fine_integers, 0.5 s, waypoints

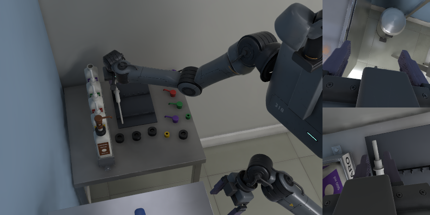R 287 -798 825, -12 -27 -95, -92 40 0, 28. L 350 -3 976, 47 -15 -87, -30 -96 0, 94. Base. Camera 864 371 2243, -36 -51 -78, -81 58 0
28750,-79778,82518,15768,-24063,2408,2839,34981,-294,97582,29316,-4441,7792,9400,0,0,0

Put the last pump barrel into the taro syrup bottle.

28375,-80749,78478,15910,-24000,2563,2839,34977,-244,97577,29321,-4443,7789,9400,8,16,0
